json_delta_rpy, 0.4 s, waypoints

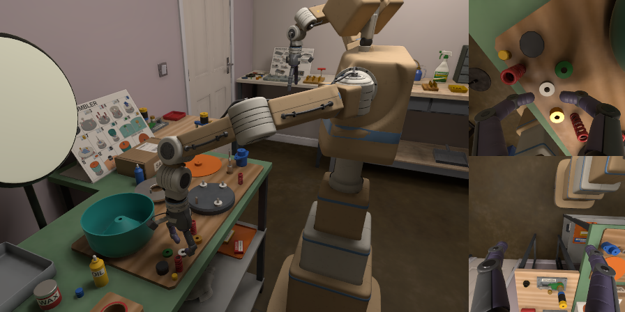R 317 -349 1157, 0 0 -100, 0 100 0, 126, tips 0 -74 146, 0 74 147. L 400 565 884, 1 0 -100, 89 -46 1, 36, tips 0 27 130, 0 -26 130. Base. Camera 5 1092 1495, 36 -82 -45, -92 -39 -1

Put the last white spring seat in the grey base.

{"right": {"position": {"x": -0.1, "y": 0.1, "z": 0.0}}, "left": {"position": {"x": 0.2, "y": 0.2, "z": -22.9}, "rotation": {"roll": 0.1, "pitch": 0.6, "yaw": 0.3}, "thumb": {"thumb_x": 0.0, "thumb_y": -0.1, "thumb_z": 0.0}, "index": {"index_x": 0.0, "index_y": -0.1, "index_z": -0.1}}, "base": {"forward": 0.0, "left": 0.1, "turn_left": 0.0}}
